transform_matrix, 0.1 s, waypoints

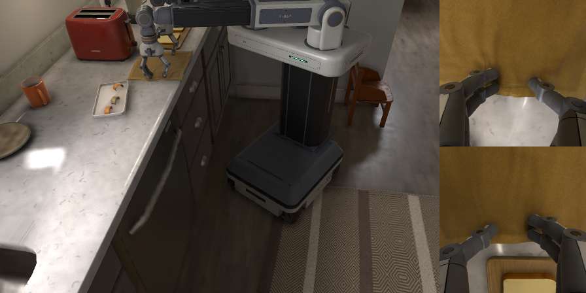R 402 -413 933, 2 -1 -100, 60 -80 1, 40, tips 0 -29 145, 12 28 147, -12 27 146. L 551 -303 934, 1 -1 -100, -60 80 -2, 39, tips 0 30 146, 12 -27 147, -12 -26 146. Camera 1281 789 1682, -51 -53 -68, -67 74 -7
right matrix: 0.802 0.597 0.016 0.402 0.598 -0.802 -0.006 -0.413 0.009 0.014 -1.000 0.933; gripper: 0.040; thumb: 0.000 -0.029 0.145; index: 0.012 0.028 0.147; middle: -0.012 0.027 0.146
left matrix: -0.799 -0.602 0.010 0.551 -0.602 0.799 -0.012 -0.303 0.000 -0.016 -1.000 0.934; gripper: 0.039; thumb: 0.000 0.030 0.146; index: 0.012 -0.027 0.147; middle: -0.012 -0.026 0.146

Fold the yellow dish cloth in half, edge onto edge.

right matrix: 0.801 0.598 0.016 0.402 0.598 -0.801 0.003 -0.413 0.015 0.007 -1.000 0.927; gripper: 0.044; thumb: 0.000 -0.034 0.146; index: 0.012 0.027 0.147; middle: -0.012 0.027 0.147
left matrix: -0.798 -0.603 0.015 0.552 -0.603 0.797 -0.026 -0.303 0.004 -0.030 -1.000 0.928; gripper: 0.049; thumb: 0.000 0.037 0.147; index: 0.012 -0.029 0.147; middle: -0.012 -0.029 0.146
